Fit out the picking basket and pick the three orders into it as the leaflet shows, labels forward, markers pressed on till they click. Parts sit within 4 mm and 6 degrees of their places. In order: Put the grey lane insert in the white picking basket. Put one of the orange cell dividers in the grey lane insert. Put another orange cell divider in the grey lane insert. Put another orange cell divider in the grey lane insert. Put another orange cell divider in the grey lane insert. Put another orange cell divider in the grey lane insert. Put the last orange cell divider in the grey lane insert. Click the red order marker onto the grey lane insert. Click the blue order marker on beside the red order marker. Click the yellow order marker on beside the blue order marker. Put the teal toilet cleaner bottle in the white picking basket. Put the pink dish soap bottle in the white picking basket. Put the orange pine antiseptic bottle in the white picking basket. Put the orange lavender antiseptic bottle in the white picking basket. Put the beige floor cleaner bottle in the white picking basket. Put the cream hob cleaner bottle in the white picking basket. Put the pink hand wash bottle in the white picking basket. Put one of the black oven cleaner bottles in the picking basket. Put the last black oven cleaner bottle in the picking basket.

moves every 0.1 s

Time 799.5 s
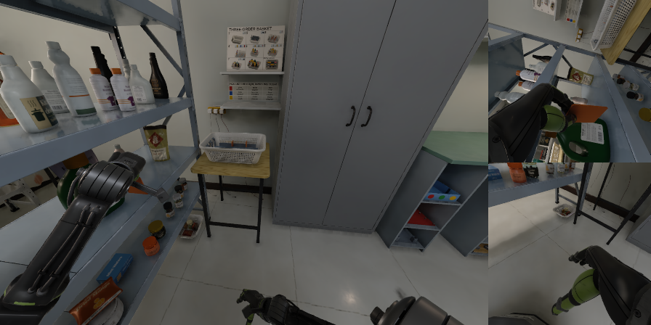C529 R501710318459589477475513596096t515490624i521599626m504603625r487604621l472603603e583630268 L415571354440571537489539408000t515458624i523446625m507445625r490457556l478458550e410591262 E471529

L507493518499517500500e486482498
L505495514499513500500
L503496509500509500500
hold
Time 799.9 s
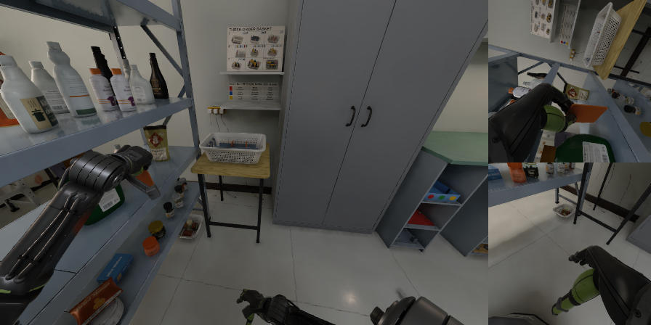C529 R501710318459589478475513596096t515490624i521599626m504603625r487604621l472603603e583630268 L418570360448572547471537412000t515458624i523446625m507445625r490457556l478458550e406586262 E471529

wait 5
L499499498
hold
hold
L499499499
hold
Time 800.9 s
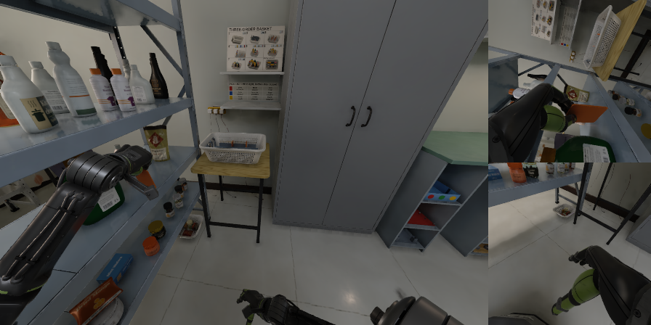C529 R501710318459589478475513596096t515490624i521599626m504603625r487604621l472603603e583630268 L418570361449571548470537412000t515458624i523446625m507445625r490457556l478458550e406586262 E471529

hold
B504499498
B510498494
B517496489
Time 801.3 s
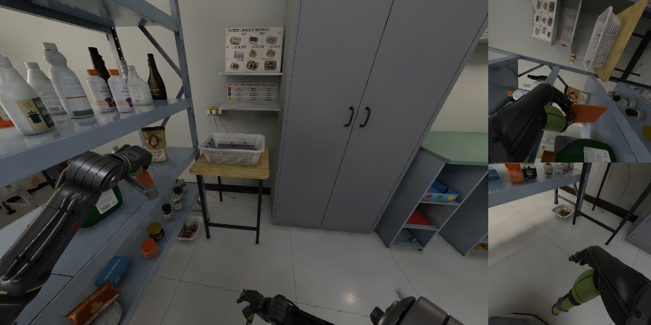C529 R501710319459589478475513596096t515490624i521599626m504603625r487604621l472603603e583630268 L417569361449571548470538412000t515458624i523446625m507445625r490457556l478458550e406586261 E471529

L499501502499500500500 B524494484
B530492480
B536491476
B542489473
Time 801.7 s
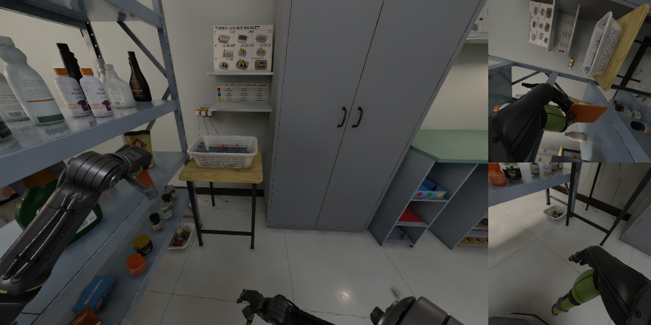C529 R501710318459589478475513596096t515490624i521599626m504603625r487604621l472603603e583630267 L417569361449572547470537412000t515458624i523446625m507445625r490457556l478458550e406586259 E471529

B547488470
B552486466
B556485463
B560484461
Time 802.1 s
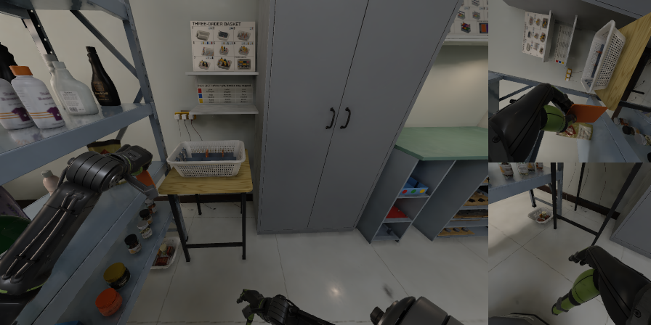C529 R501710318459589478475513596096t515490624i521599626m504603625r487604621l472603603e584630266 L418569361449572547470537412000t515458624i523446625m507445625r490457556l478458550e406586257 E471529

B562483459
B564483458
B566482457
Lt501481492i499508497 B567482456
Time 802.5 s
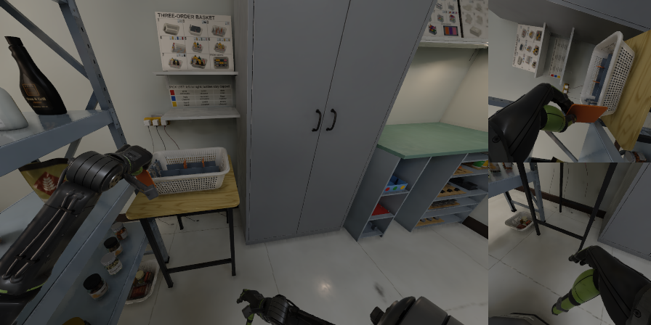C529 R501710318459589478475513596096t515490624i521599626m504603625r487604621l472603603e584630266 L418570361449572547470537412000t515458624i524446625m507445625r490457556l478458550e407585257 E471529

B567482456
B565482457
B563482458
B561483460
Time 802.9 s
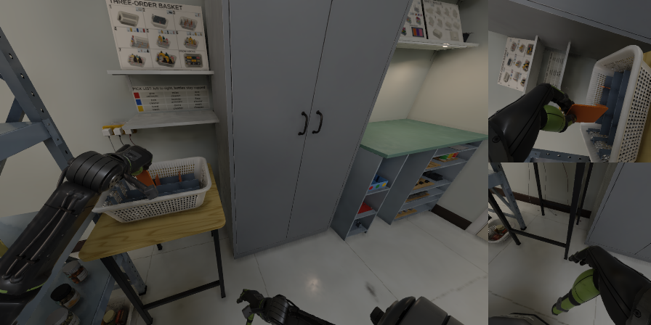C529 R501710318459589477475513596096t515490624i521599626m504603625r487604621l472603603e584630265 L418570360449572547470537412000t515458624i525446625m507445625r490457556l478458550e406585257 E471529

B559485462
B555486464
B552486466
B547488469
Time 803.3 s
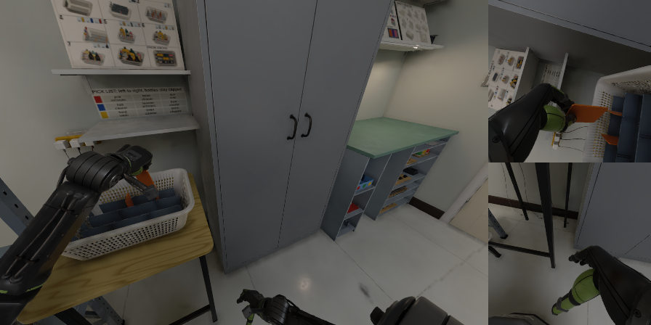C529 R501710318459589478475513596096t515490624i521599626m504603625r487604621l472603603e584630266 L418570360449572547470537412000t515458624i525446625m507445625r490457556l478458550e406585258 E471529

B541490473
B535491477
B529492481
B522494485
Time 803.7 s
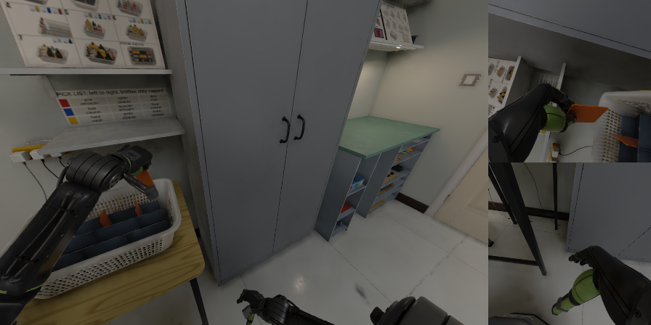C529 R501710317459589477475513596096t515490624i521599626m504603625r487604621l472603603e584630266 L418570360449572547470537412000t515458624i525446625m507445625r490457556l478458550e406585259 E471529

B516496490
B509498495
hold
hold
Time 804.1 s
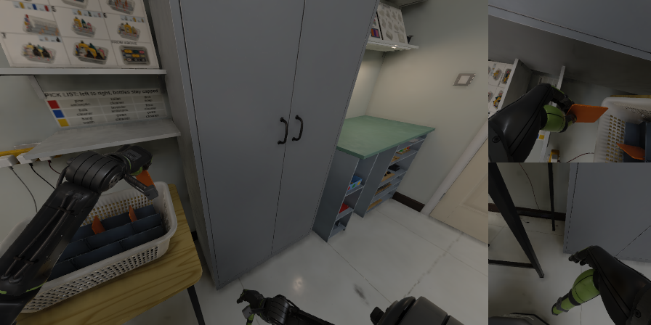C529 R501710318459589477475513596096t515490624i521599626m504603625r487604621l472603603e584630267 L418569360449572547470537412000t515458624i525446625m507445625r490457556l478458550e406585261 E471529

hold
hold
hold
hold
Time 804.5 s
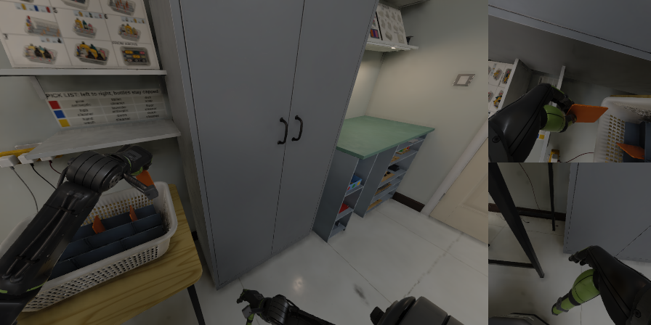C529 R501710318459589477475513596096t515490624i521599626m504603625r487604621l472603603e583630268 L417570361449572547470537412000t515458624i525446625m507445625r490457556l478458550e406585262 E471529

hold
hold
L490500490499505500500
L479502481497510501500
L469504474495514501500
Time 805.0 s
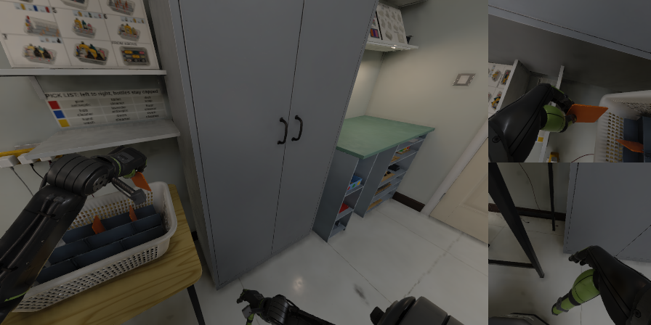C529 R501710318459589477475513596096t515490624i521599626m504603625r487604621l472603603e583630268 L413570357451572549464534413000t515458624i525446625m507445625r490457556l478458550e401586257 E471529

L465505470494517501500t502481492
L464505469494518501500
L465505469494517501500
L464505469494517501500
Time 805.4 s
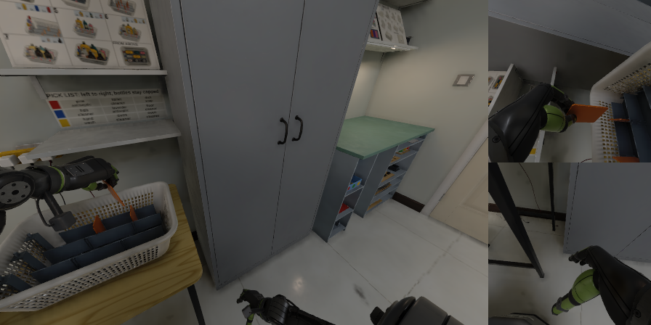C529 R501710318459589478475513596096t515490624i521599626m504603625r487604621l472603603e584630268 L399573344463576553442526423000t515458624i525446625m507445625r490457556l478458550e389585243 E471529

L464505469494518501500
L463505470494518501500
L464506472494517501500
L466512476494516501500
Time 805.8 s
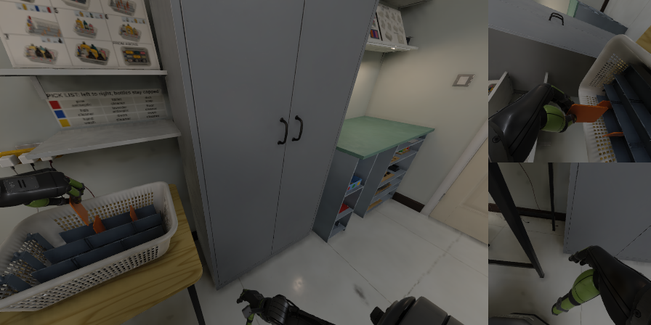C529 R501710318459589478475513596096t515490624i521599626m504603625r487604621l472603603e584630268 L383576332476580555423519439000t515458624i525446625m507445625r490457556l478458550e383583233 E471529

L468519482494515501500
L475526492496511501500
L482531502498506501500
L488534509
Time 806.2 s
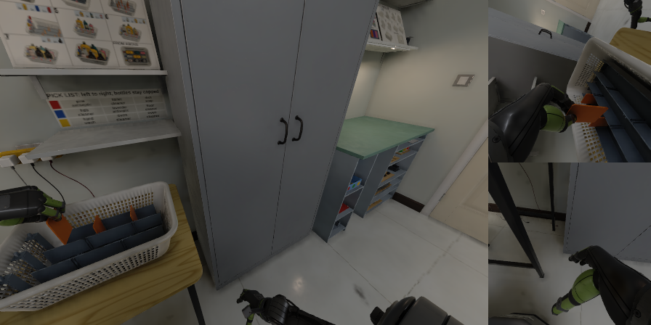C529 R501710318459589478475513596096t515490624i521599626m504603625r487604621l472603603e584630268 L372588328485583554413515453000t515458624i525446625m507445625r490457556l478458550e383582233 E471529

L491532511499501500500
L494529511
L495523510
L498513505500499501500
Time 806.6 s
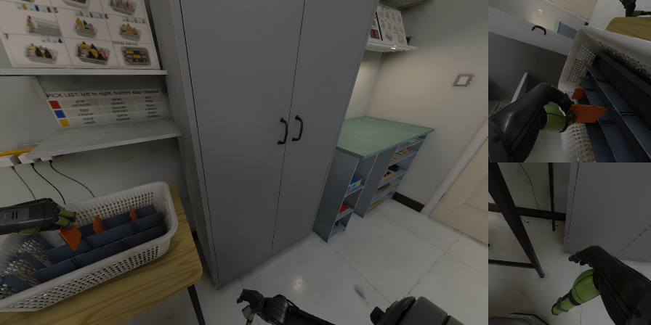C529 R501710318459589478475513596096t515490624i521599626m504603625r487604621l472603603e584630268 L369601332486584553413515453000t515458624i525446625m507445625r490457556l478458550e385585237 E471529

L500503501
hold
hold
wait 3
L502498500
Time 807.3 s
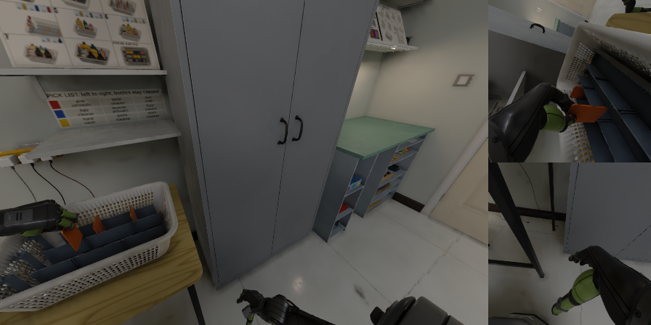C529 R501710318459589478475513596096t515490624i521599626m504603625r487604621l472603603e584630268 L368602333485584553413514453000t515458624i525446625m507445625r490457556l478458550e386586237 E471529

hold
hold
hold
L501499499
L501501498500501499500
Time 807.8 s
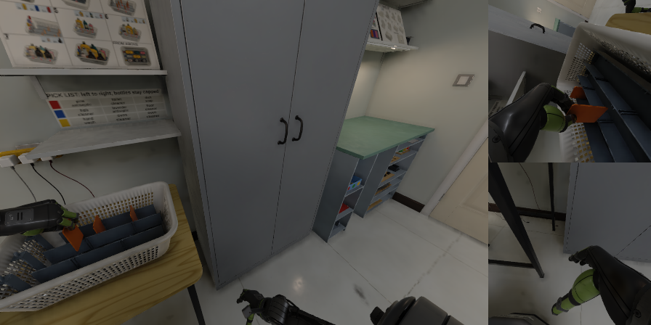C529 R501710318459589478475513596096t515490624i521599626m504603625r487604621l472603603e584630268 L369602333485584553413514453000t515458624i525446625m507445625r490457556l478458550e386586237 E471529

L501503497t503481492i497508497
L501504498
L500504499
L500504499
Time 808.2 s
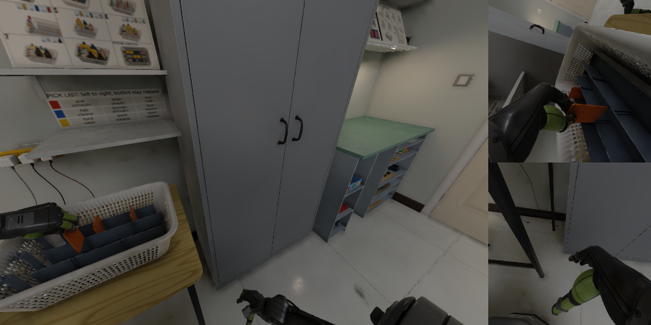C529 R501710318459589478475513596096t515490624i521599626m504603625r487604621l472603603e584630268 L369604332486584553413515453000t515458624i524446625m507445625r490457556l478458550e386587236 E471529

L501504499
L501504499
L501504499
L501504500
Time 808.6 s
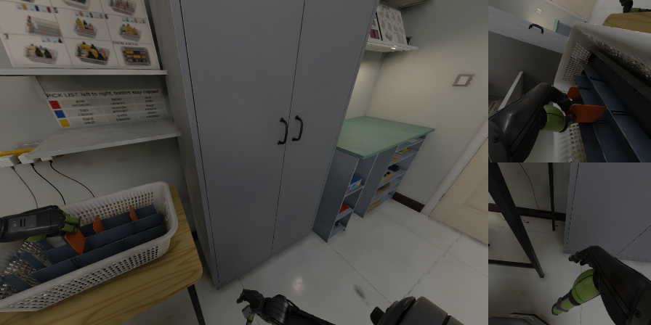C529 R501710318459589478475513596096t515490624i521599626m504603625r487604621l472603603e584630268 L369607332486584553413515453000t515458624i524446625m507445625r490457556l478458550e386588236 E471529

L501504500
L500504499
L500504499
L501504500
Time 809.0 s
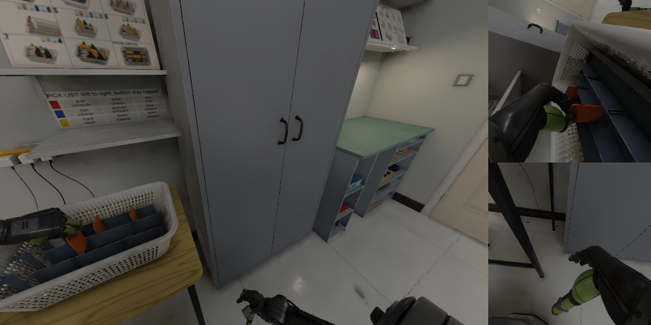C529 R501710318459589478475513596096t515490624i521599626m504603625r487604621l472603603e584630268 L369609332486584553413515453000t515458624i524446625m507445625r490457556l478458550e387589236 E471529

L501504500
L501504499
L500504499
L500504499
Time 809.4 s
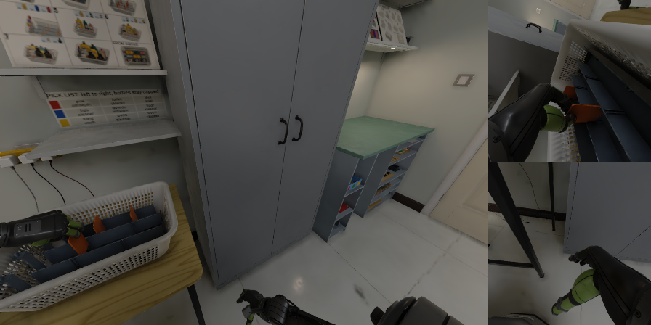C529 R501710318459589478475513596096t515490624i521599626m504603625r487604621l472603603e584630268 L369612332486584553413515453000t515458624i524446625m507445625r490457556l478458550e387590236 E471529

L501504500
L501504500
L501504499
L500504499
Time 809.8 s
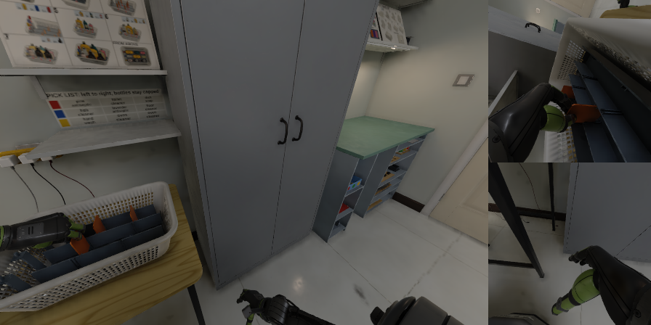C529 R501710318459589478475513596096t515490624i521599626m504603625r487604621l472603603e584630268 L369614332486584553413515453000t515458624i524446625m507445625r490457556l478458550e387591235 E471529

L500504499
L501504499
L501505499
L500504500
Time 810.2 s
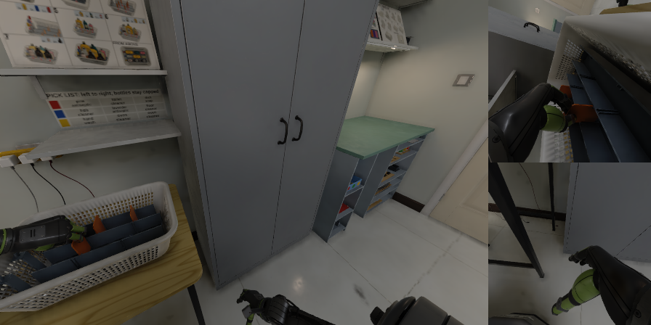C529 R501710318459589478475513596096t515490624i521599626m504603625r487604621l472603603e584630268 L369617332486584553413515454000t515458624i524446625m507445625r490457556l478458550e388592235 E471529

L500504500
L500504499
L501505499
L500504500
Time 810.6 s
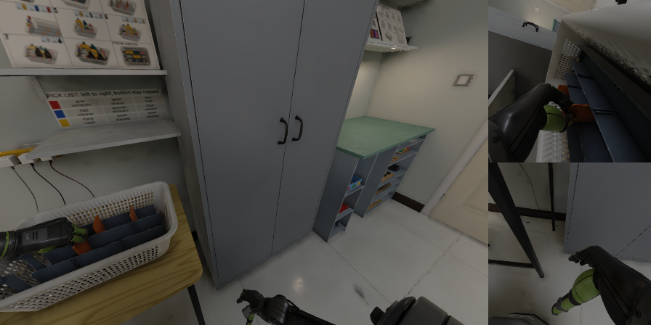C529 R501710318459589478475513596096t515490624i521599626m504603625r487604621l472603603e584630268 L369619332486584553413515453000t515458624i524446625m507445625r490457556l478458550e388593235 E471529

L500504500
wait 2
Lt501488496i499506498m499506498
Lt500497499i500501499m500501499
Lt500502500i500498500m500499500
Lt500503500i500496500m500496500
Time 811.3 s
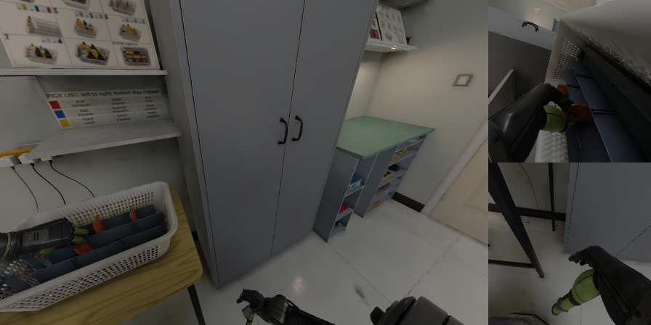C529 R501710318459589478475513596096t515490624i521599626m504603625r487604621l472603603e584630268 L369619333486584553413515453000t515460624i524445625m507444625r490457556l478458550e388593235 E471529

Lt500507500i500494500m500494500r500501501l500500501
Lt500509500i500492500m500492500r500502504l500501503
Li500495500m500495500l501503504
Lm499498500r500501506l500501504
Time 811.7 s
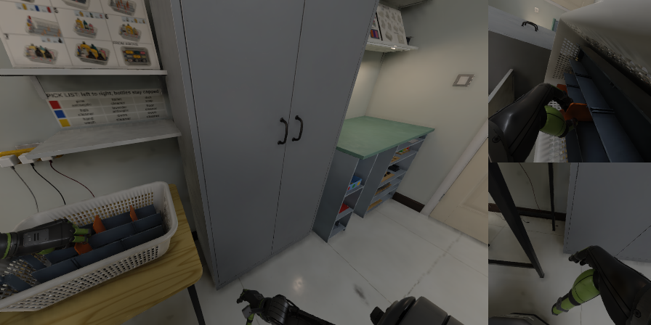C529 R501710318459589478475513596096t515490624i521599626m504603625r487604621l472603603e584630268 L369620332486584553413515453016t515468624i524437625m507436625r490459559l478460553e388593235 E471529

L501495499m499501500l500501502
L501486499l500500502
L501476499r500500502
L502470497r500500502l501500502
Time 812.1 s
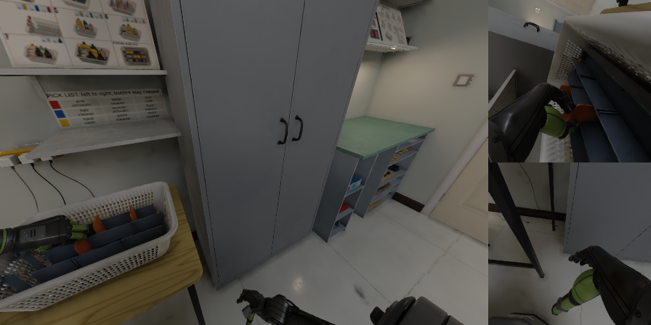C529 R501710318459589478475513596096t515490624i521599626m504603625r487604621l472603603e584630268 L369615332486584553413515453017t515469624i524437625m506437625r490459563l478461556e388591235 E471529

L505465495500499500500
L509458496501497500500r500500502l500500502
L514460502503495499500l500500502
L520478517505490498500r500501501e501502499
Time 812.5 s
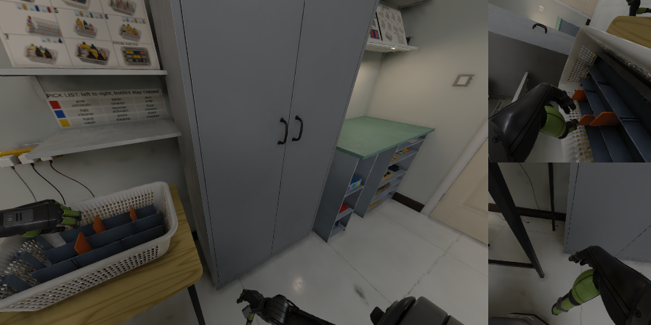C529 R501710318459589478475513596096t515490624i521599626m504603625r487604621l472603603e584630268 L373598332484583554415516450017t515469624i524437625m506437625r490459566l478461558e385588234 E471529

L528494529507486498500
L537502531507486498500
L545501527506488498500
L551499520505490498500
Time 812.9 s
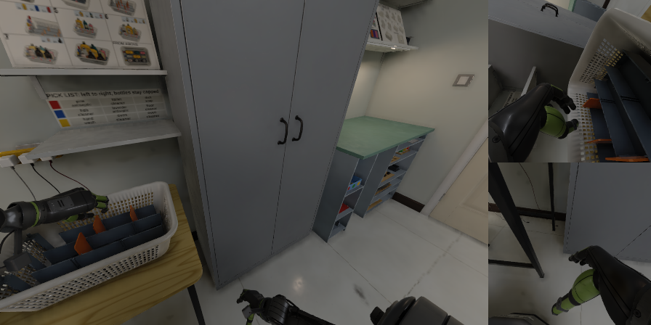C529 R501710318459589478475513596096t515490624i521599626m504603625r487604621l472603603e584630268 L387597344475578557427524436017t515469624i524437625m506437625r490460566l478461559e389594236 E471529

L553496514504493498500
L553495511503494498500
L553495512503494499500
L553496512503494499500
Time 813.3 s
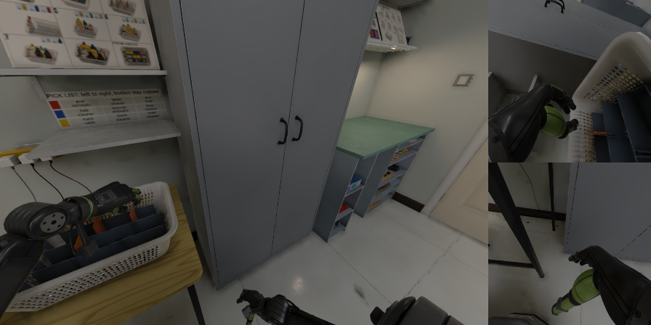C529 R501710318459589478475513596096t515490624i521599626m504603625r487604621l472603603e584630268 L410596351471576558435529430017t515469624i524437625m506437625r490460566l478461559e396599242 E471529

L553496512503494498500
L553496512503494498500
L553496512502494498500
L553495512503494499500e527501524
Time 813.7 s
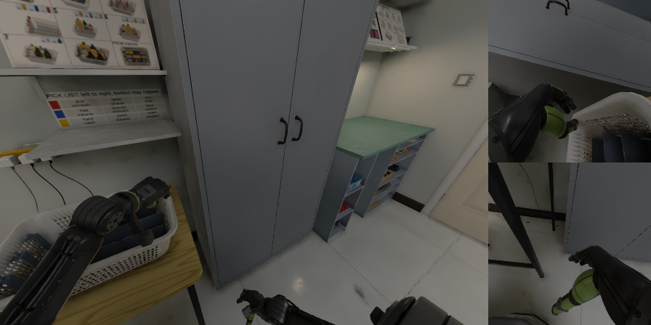C529 R501710318459589478475513596096t515490624i521599626m504603625r487604621l472603603e583630268 L434594356468575558443534425017t515469624i524437625m506437625r490460566l478461559e408603252 E471529

L552495511503494499500e528499523
L551496511503494498500
L548496511502494498500
L539497508502496499500e527495517
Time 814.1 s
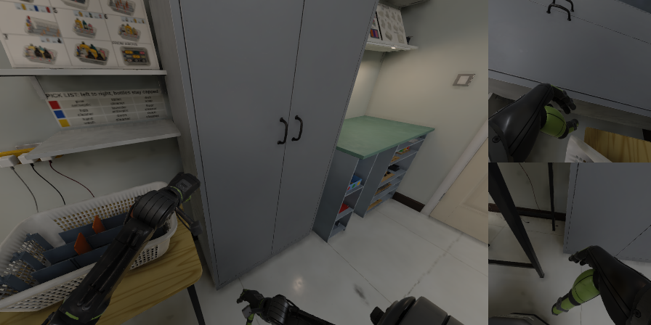C529 R501710318459589478475513596096t515490624i521599626m504603625r487604621l472603603e583630268 L456593362464574557451538421017t515469624i524437625m506437625r490460566l478461559e423603262 E471529

L527497505502497500500e511490512
L512498502e503493506
Le501498502
hold
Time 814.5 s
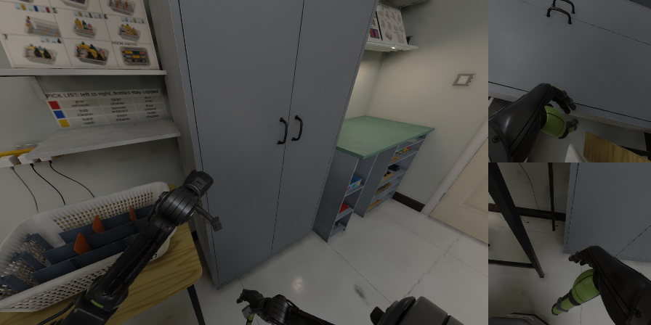C529 R501710318459589478475513596096t515490624i521599626m504603625r487604621l472603603e583630268 L463592363463573558453539421017t515469624i524437625m506437625r490460566l478461559e426601266 E471529

hold
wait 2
L498499498
hold
hold
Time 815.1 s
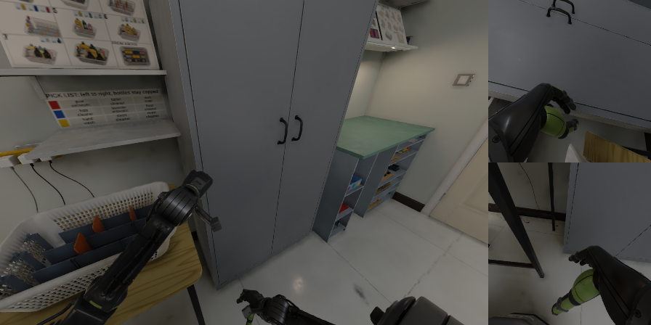C529 R501710318459589478475513596096t515490624i521599626m504603625r487604621l472603603e583630268 L463592363463573558453539421017t515469624i524437625m506437625r490460566l478461559e425601265 E471529

hold
B500500501
B498500506
B494501514
B490501524
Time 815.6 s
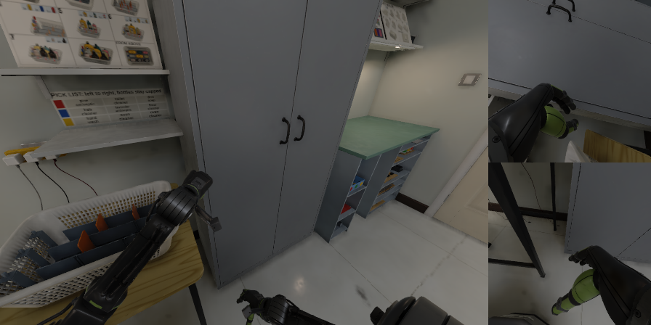C529 R501710318459589477475513596096t515490624i521599626m504603625r487604621l472603603e583630267 L463592363463573557453539421017t515469624i524437625m506437625r490460566l478461559e426601265 E471529

L500498497 B487501532
B485502540
B482502548
B479501555
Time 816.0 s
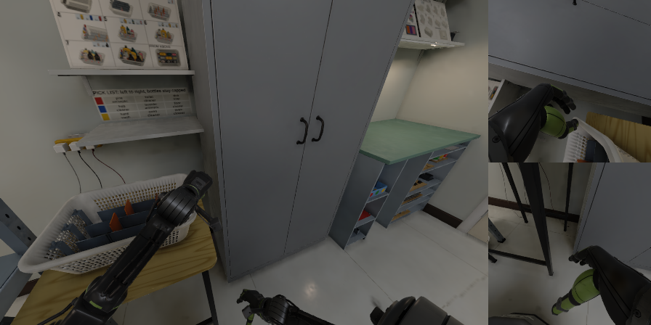C529 R501710318459589477475513596096t515490624i521599626m504603625r487604621l472603603e583630268 L463592363463573558453539421017t515469624i524437625m506437625r490460566l478461559e426601265 E471529

B476501561
B474502567
B472502572
B471502575
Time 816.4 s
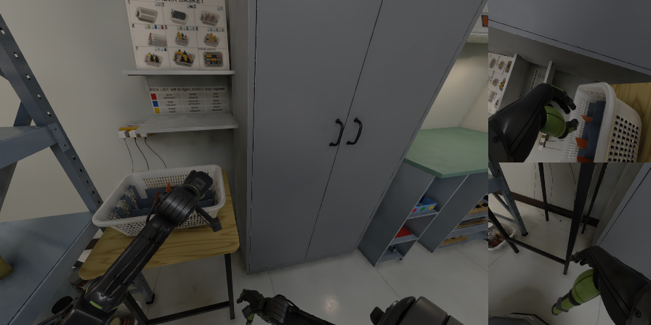C529 R501710318459589477475513596096t515490624i521599626m504603625r487604621l472603603e583630268 L463592363463573558453539421017t515469624i524437625m506437625r490460566l478461559e426601265 E471529

B470502578
B469502580
B469502580
B469502580
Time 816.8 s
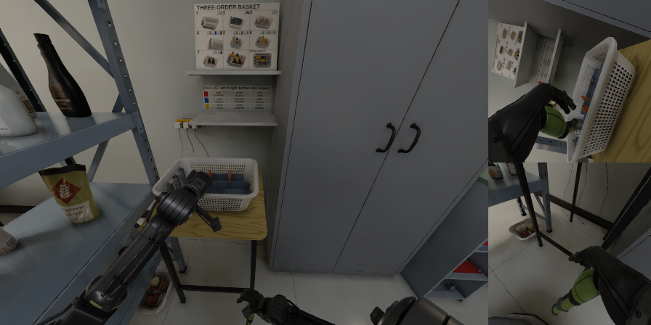C529 R501710318459589477475513596096t515490624i521599626m504603625r487604621l472603603e583630268 L463592363463573558453539421017t515469624i524437625m506437625r490460566l478461559e426601265 E471529

B469501579
B470501576
B472502573
B474502568
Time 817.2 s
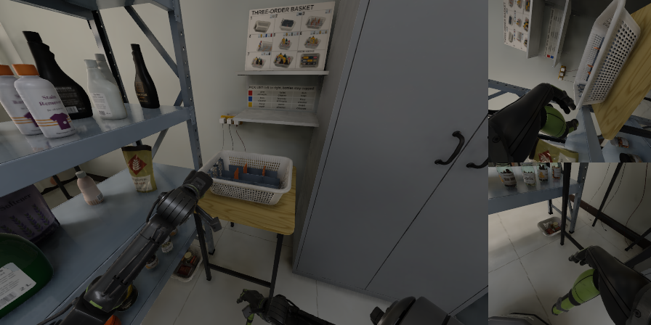C529 R501710318459589478475513596096t515490624i521599626m504603625r487604621l472603603e583630268 L463592363463573558453539421017t515469624i524437625m506437625r490460566l478461559e425601266 E471529

B476502563
B478502556
B480501550
B483501543
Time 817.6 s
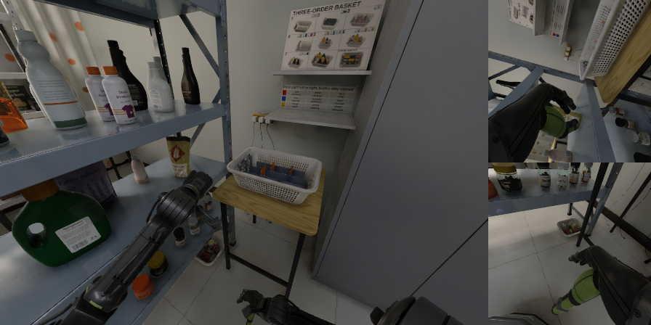C529 R501710318459589478475513596096t515490624i521599626m504603625r487604621l472603603e583630268 L463592363463573558453539421017t515469624i524437625m506437625r490460566l478461559e426601266 E471529

B487501534
B490501525
B494501517
B497501508
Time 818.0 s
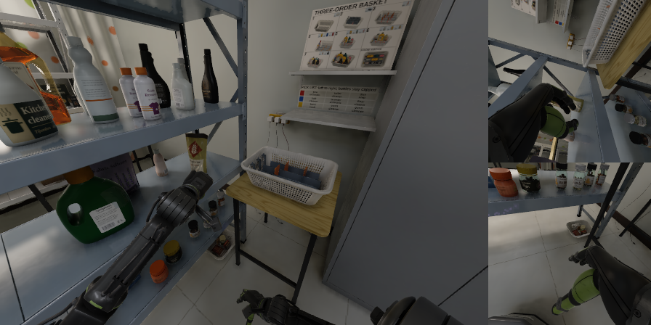C529 R501710318459589478475513596096t515490624i521599626m504603625r487604621l472603603e583630268 L463592363463573558453539421017t515469624i524437625m506437625r490460566l478461559e425601266 E471529

hold
hold
L493498493501495500500t500498500i500502500m500502500
L486498485501489499500t500497500i500501500
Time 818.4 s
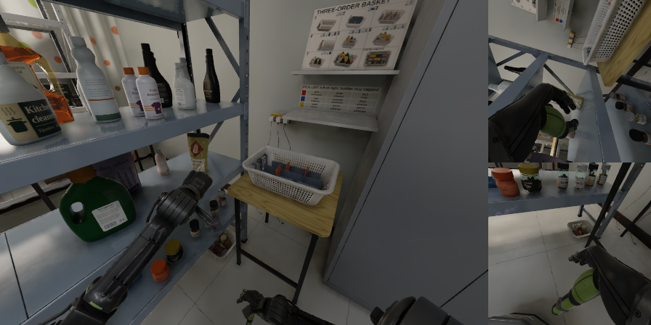C529 R501710318459589477475513596096t515490624i521599626m504603625r487604621l472603603e583630268 L462592362461572557456539420016t515469624i524437625m506438625r490460566l478461559e425601265 E471529

L480498480502485499500t501491498i499504499m500505498r500499498l501500499
L478497478502483499500t500497499i500501499m500502499r499500500l501500500
L476497477502482499500t501492497i499505499m500504498r500500498l500500499
L476497477502482500500t500501500i500499500m500500501r500500501l500500501
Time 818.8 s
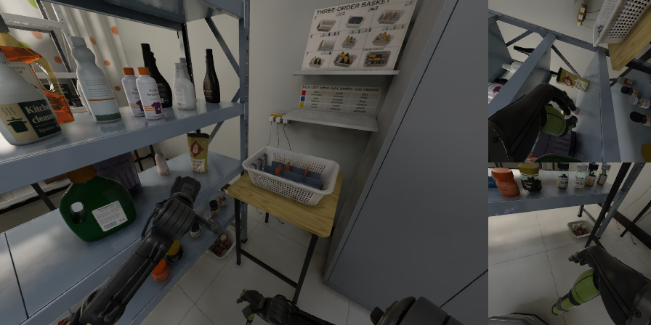C529 R501710318459589478475513596096t515490624i521599626m504603625r487604621l472603603e583630268 L452591353450572548477543413006t516463623i523440624m506441624r490460565l479461559e426606262 E471529

L476497477502482500500t500494499i500502500m500503500r500500499l500500499
L476497477502481499500t501489497i499504499m500505498r500500497l500500497
L475497477502481499500t501488496i499506498m500506497r500500497l501500497
L475497477502482499500t499509503i501497502m500495502r500500502l500500502e498501498
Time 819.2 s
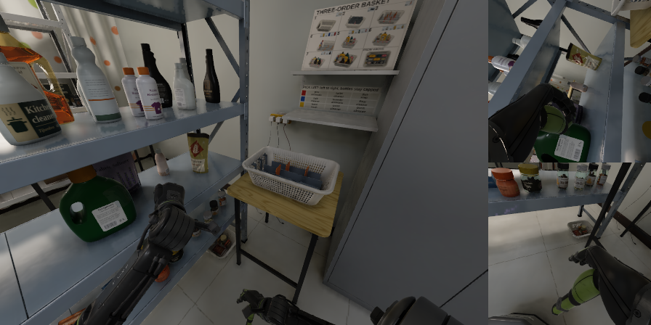C529 R501710318459589478475513596096t515490624i521599626m504603625r487604621l472603603e583630268 L441590343439571535502546411000t516454621i523444624m506446623r490460562l479461556e426609260 E471529

L475497477501481499500i501496502r500500502l500500502e497500499
L475497477501481500500r500500502e498499500
L475497477502481500500r500500501l500500501
L475497477502481499500
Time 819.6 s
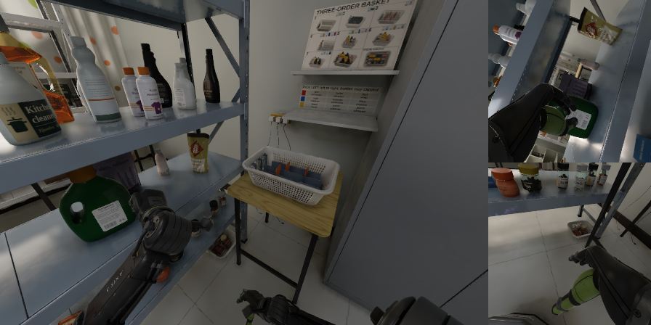C529 R501710318459589478475513596096t515490624i521599626m504603625r487604621l472603603e583630268 L430589332432571519527548417011t515466624i524440626m506440626r490460565l478461559e424609259 E471529

L475497477502482499500t500501500r500500501
L474497477502482499500
L470497476502481499500e501505496
L466497476501482500500e505511492
